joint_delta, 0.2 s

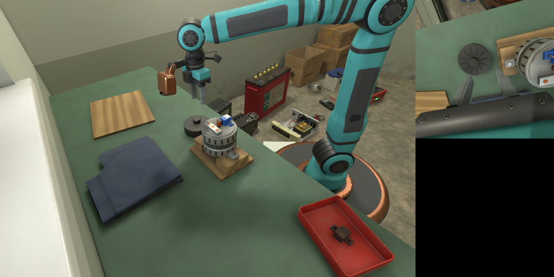R joints 56 -1 100 0 81 -37, 385 -484 972, 0 1 -100, 33 94 1, 48. Base. Camera 959 -13 1391, -61 -47 -64, -57 82 -7

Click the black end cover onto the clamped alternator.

R525522526496449476500 B500500500
